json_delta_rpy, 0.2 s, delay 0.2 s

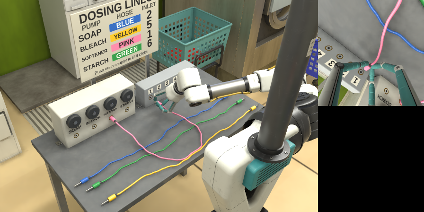R 657 -222 53, 58 2 -81, -19 97 -12, 8, tips 0 -14 198, 1 7 196, -7 8 198. Base. Camera -304 490 1024, 63 -46 -63, -59 -81 0

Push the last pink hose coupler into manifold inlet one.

{"arm": {"position": {"x": 6.6, "y": 0.7, "z": 0.1}, "grip": 0.08}}
